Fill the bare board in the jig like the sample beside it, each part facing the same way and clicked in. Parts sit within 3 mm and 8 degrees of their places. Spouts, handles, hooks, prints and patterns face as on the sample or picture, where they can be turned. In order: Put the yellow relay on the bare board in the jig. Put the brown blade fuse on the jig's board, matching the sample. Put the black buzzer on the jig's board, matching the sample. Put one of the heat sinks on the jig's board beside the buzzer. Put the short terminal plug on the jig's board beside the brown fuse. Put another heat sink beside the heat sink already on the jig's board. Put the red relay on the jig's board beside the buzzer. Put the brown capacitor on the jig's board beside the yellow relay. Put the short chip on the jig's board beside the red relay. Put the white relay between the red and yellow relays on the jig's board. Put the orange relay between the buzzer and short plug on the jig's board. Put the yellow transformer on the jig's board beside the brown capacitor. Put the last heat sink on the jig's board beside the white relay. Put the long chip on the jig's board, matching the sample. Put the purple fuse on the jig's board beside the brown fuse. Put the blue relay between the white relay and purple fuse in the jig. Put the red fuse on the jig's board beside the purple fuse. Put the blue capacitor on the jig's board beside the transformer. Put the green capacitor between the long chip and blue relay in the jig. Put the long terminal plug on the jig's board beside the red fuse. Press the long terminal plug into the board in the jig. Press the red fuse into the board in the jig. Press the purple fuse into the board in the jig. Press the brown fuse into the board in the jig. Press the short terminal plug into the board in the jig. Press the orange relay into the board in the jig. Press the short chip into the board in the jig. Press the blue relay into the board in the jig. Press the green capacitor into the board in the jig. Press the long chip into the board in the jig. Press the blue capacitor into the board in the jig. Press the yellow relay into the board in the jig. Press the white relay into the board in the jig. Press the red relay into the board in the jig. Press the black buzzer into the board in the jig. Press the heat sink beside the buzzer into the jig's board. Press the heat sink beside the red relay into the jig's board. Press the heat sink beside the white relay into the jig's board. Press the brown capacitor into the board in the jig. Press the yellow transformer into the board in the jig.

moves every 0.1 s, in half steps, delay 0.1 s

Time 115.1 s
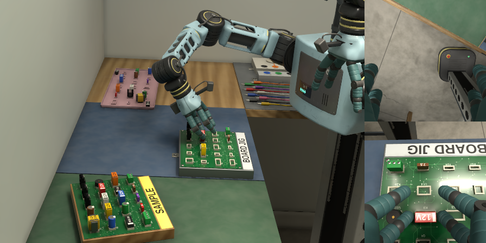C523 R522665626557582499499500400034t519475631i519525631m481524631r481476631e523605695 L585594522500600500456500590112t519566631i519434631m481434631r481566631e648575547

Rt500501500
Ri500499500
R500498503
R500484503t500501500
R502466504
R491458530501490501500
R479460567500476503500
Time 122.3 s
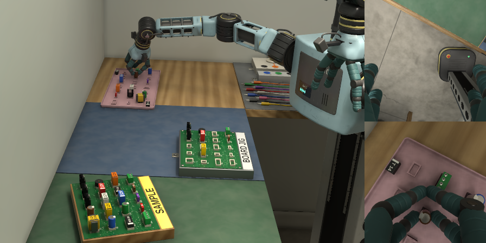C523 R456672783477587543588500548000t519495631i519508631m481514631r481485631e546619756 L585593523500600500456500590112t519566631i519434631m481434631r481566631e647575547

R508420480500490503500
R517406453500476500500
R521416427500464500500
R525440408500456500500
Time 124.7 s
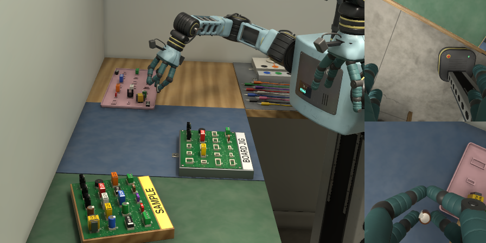C523 R482653687457587476450499587000t519495631i519508630m481514631r481485631e551620760 L585594523500600500456500590112t519566631i519434631m481434631r481566631e647575547

R534502398499450499500e465464470
R536500397499450499500e463460469
R534500398497448500500
R534500398497448500500
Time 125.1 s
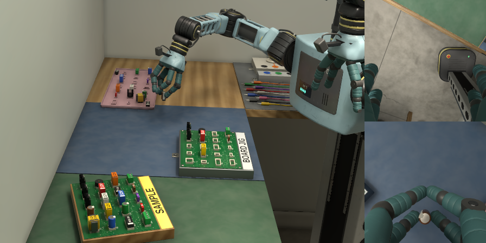C523 R487653669466587464427499568000t519495631i519508630m481514631r481485631e544613754 L585594523500600500456500590112t519566631i519434631m481434631r481566631e648575547

R534502398499448499500
R534500398499450499500
R534500398499450499500e457466438
R537500398499450499500e458468434
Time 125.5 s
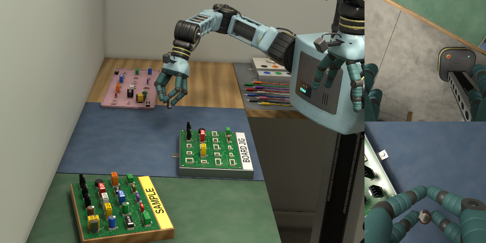C523 R493653651479587456410500543000t519495631i519508630m481514631r481485631e537608745 L585594523500600500456500590112t519566631i519434631m481434631r481566631e648575547

R536500400499450499500e458474428
R536500400497450500500e459480424
R536500400497450500500
R536500400497448500500
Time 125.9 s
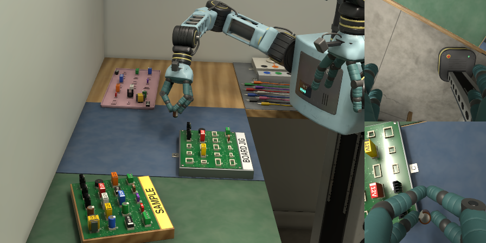C523 R498653636491587452402500519000t519495631i519508630m481514631r481485631e531604735 L585594522500600500456500590112t519566631i519434631m481434631r481566631e648575547

R534502401499448499500
R534502401499450499500
R536504402497450500500t500501499
R536506402497450500500
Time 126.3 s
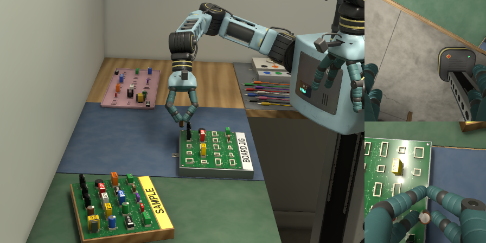C523 R505654616508587452401500484000t519495631i519508630m481514631r481485631e524604716 L585594522500600500456500590112t519566631i519434631m481434631r481566631e648575547

R533508411497454500500e486512403
R530508424497462500500t500502499
R522506447499472501500
R513502471
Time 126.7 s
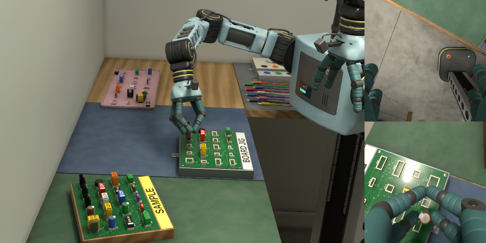C523 R510655602520587455408500461000t519495630i519508630m481514631r481485631e522606701 L585594522500600500456500590112t519566631i519434631m481434631r481566631e648575547

R505500491
hold
hold
hold
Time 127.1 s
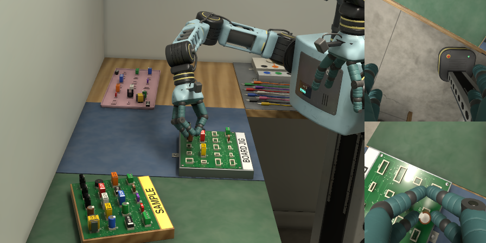C523 R511655601520587455409500458000t519495630i519508630m481514631r481485631e522606699 L585594522500600500456500590112t519566631i519434631m481434631r481566631e648575547

hold
hold
R500500506
R499500507
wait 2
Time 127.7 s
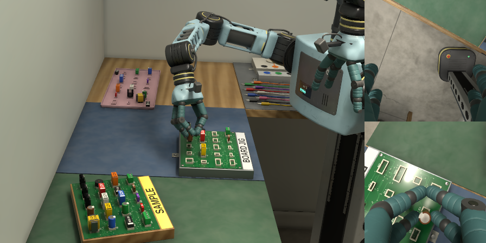C523 R510655601520587455409500458000t519495630i519508630m481514631r481485631e522606699 L585594522500600500456500590112t519566631i519434631m481434631r481566631e648575547

hold
R501502501500490500500
R504506501501480501500
R504520501503478500500
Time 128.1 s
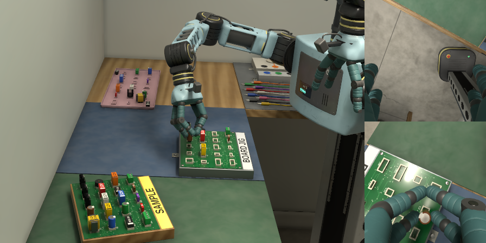C523 R511656601522587456411500454000t519495630i519508630m481514631r481485631e522607698 L585594522500600500456500590112t519566631i519434631m481434631r481566631e648575547

R504534501503482500500
R503542503501490501500
R501540501
R502532504
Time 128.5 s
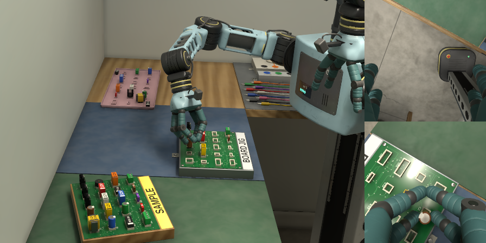C523 R511662601525588459415500447000t519495630i519508630m481514631r481485631e522610696 L585594522500600500456500590112t519566631i519434631m481434631r481566631e648575547

R500520503
R502512504
R501508501
hold
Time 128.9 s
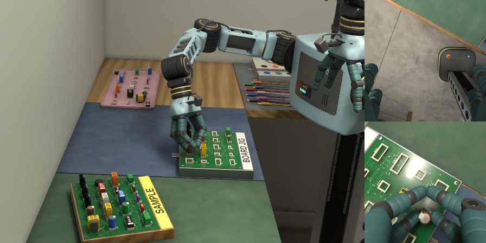C523 R511665601525588459415500447000t519495630i519508630m481514631r481485631e521612696 L585594522500600500456500590112t519566631i519434631m481434631r481566631e648575547

hold
Ri500496499
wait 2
Rt500501500i500498499m500497499r500504499
Rt500494500i500504500m500501499r500500499
Rt500487501i500511501m500505500r500496500
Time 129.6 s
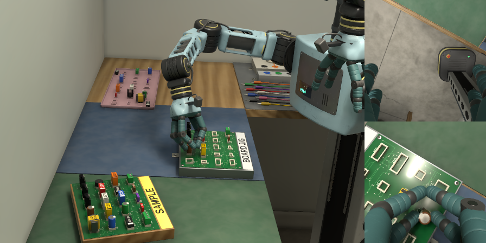C523 R511665601525588459415500447000t519494631i519508630m481514631r481485631e521612696 L585594522500600500456500590112t519566631i519434631m481434631r481566631e648575547

Rt500486501i500512501m500506501r500495500
Rt500491500r500495500
Rr500497500
R502498504t500497500
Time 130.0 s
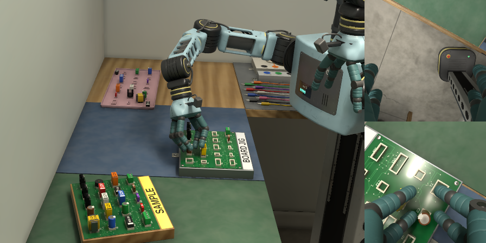C523 R511666601525588459415500447023t519481631i519520631m481519631r481480631e521612696 L585594522500600500456500590112t519566631i519434631m481434631r481566631e648575547

hold
hold
hold
R502490504
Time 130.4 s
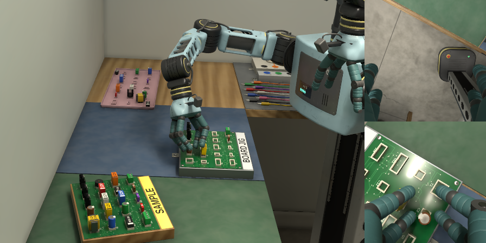C523 R511666601525588459415500447024t519480631i519521631m481520631r481480631e521612696 L585594522500600500456500590112t519566631i519434631m481434631r481566631e648575547

R502472504t500498501
R493458526499506499500
R477454563497520497500t500501500e503478565
R462462601494532497500e505480603
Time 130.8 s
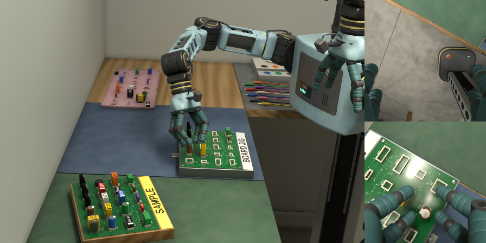C523 R509660605524587458413500451026t519479632i519521631m481520632r481480631e521610701 L585594522500600501456500590112t519566631i519434631m481434631r481566631e648575547

R452474622494538497500
R450486631493542496500
R450494631493542496500
R450498631494542497500
